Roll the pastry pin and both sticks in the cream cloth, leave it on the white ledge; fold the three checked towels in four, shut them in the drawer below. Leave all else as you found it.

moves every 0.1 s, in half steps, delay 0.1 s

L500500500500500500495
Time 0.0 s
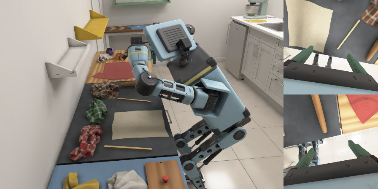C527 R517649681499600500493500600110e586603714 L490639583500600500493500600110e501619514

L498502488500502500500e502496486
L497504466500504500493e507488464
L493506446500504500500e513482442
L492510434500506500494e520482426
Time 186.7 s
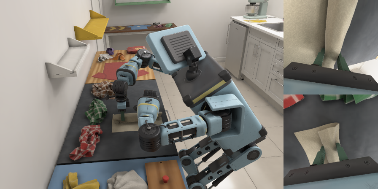C527 R465689545499600505491495599035e497618610 L505692552497589545492455589037e503652450

hold
R500500500
hold
hold
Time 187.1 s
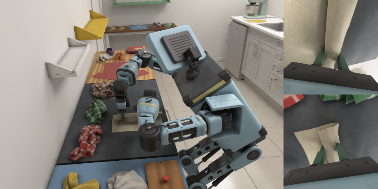C527 R465689545499600505491495599035e497618610 L505692552497589545492455589037e503652450

hold
hold
hold
R500498498502500500500 L500500500502500502500
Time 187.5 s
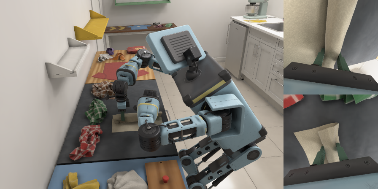C527 R465689545499600505491495599035e497618610 L505692552497589545492455589037e503652450

R500498496504500500500 L500498498504500502500
R502498494506500500500 L502498494504500500500
R502500492506500500500 L502498494506500500500
R500498492506502500500 L500498494506500500500
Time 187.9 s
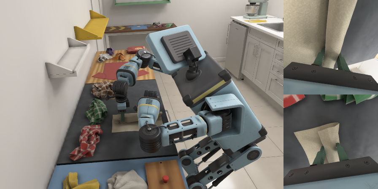C527 R465689544499600509490491599035e497617607 L505692552496588548492452587037e504653448

R500498494506502500500 L500500494506500500500
R500498492504500502500 L500500492506500500500
R500498492504500502500 L500498492504500502500
R500498494506500500500 L500498494504500502500
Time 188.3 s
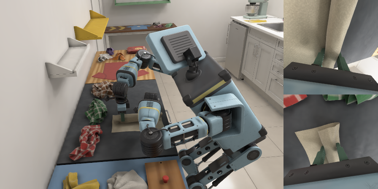C527 R465689542498599512491487599035e497617603 L505692550495586551493448585037e505655444

R500498496506500500500 L500498496506500500500
R500500496
L500500498502500500500
L502500500
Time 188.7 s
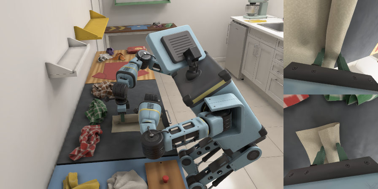C527 R465689541498599515491485598035e496617601 L505691549495584554493446584037e506656442

hold
L500498500500500500510
L500498502500500500506
L500498504500500500510
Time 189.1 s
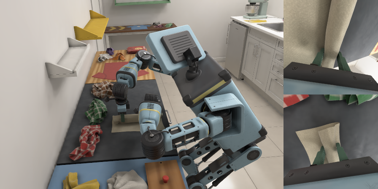C527 R465689541498599515491485598035e496617601 L505691550495584554493446584045e506656443

L500498504
L500496498500500500504
R500498500500502500497 L500492494498500500500
L502488492494500498503
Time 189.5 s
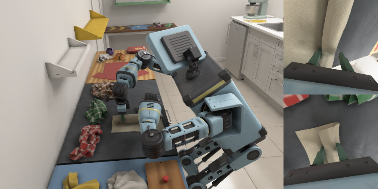C527 R465689541498599515491485598035e496617601 L505690549495584554493446584055e506655443

L502486492492500498500
L500486490490500500503
L500484488490500500500
L500482486490500500503
